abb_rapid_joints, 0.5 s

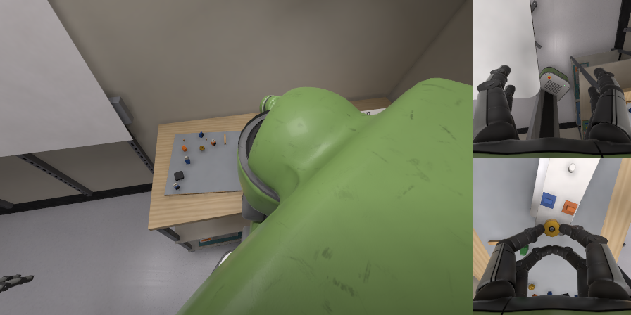R joints 65 -29 86 49 130 135 -62, 244 -545 117, 0 0 -100, -60 80 0, 20, tips 18 -18 146, 18 18 146, -18 5 140, -18 -5 140. L joints 16 -3 76 45 107 163 -148, 515 322 202, 0 0 -100, 52 -85 0, 126, tips 18 74 147, 18 -74 147, -18 -74 147, -18 74 147. Torso joints 798. Base. Head -56 55. Camera 73 -60 774, 32 -48 -82, -83 -56 0
T_ROB_R: MoveAbsJ [65.0,-28.8,86.1,49.2,129.6,135.2,-62.3], vmax, fine, tool0;
T_ROB_R: g_MoveTo 20.2;
T_ROB_R: Set_thumb [18.4,-18.0,145.9];
T_ROB_R: Set_index [18.4,18.2,145.9];
T_ROB_R: Set_middle [-18.4,4.7,140.3];
T_ROB_R: Set_ring [-18.4,-5.2,140.3];
T_ROB_L: MoveAbsJ [16.2,-2.6,75.8,44.9,106.9,163.0,-148.2], vmax, fine, tool0;
T_ROB_L: g_MoveTo 126.1;
T_ROB_L: Set_thumb [18.4,74.0,146.6];
T_ROB_L: Set_index [18.4,-74.1,146.5];
T_ROB_L: Set_middle [-18.4,-74.1,146.5];
T_ROB_L: Set_ring [-18.4,74.1,146.5];
Set_torso [797.7];
Set_base [0.0,0.0,0.0];
Set_head [-56.1,55.0];

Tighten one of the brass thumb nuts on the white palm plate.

T_ROB_R: MoveAbsJ [65.1,-28.0,84.9,50.1,129.1,135.9,-57.2], vmax, fine, tool0;
T_ROB_R: g_MoveTo 5.0;
T_ROB_R: Set_thumb [18.4,15.0,127.9];
T_ROB_R: Set_index [18.4,-25.8,118.0];
T_ROB_R: Set_middle [-18.4,-22.9,121.9];
T_ROB_R: Set_ring [-18.4,22.8,122.3];
T_ROB_L: MoveAbsJ [16.2,-2.7,75.9,44.8,106.8,163.0,-148.2], vmax, fine, tool0;
Set_base [0.1,0.0,0.0];
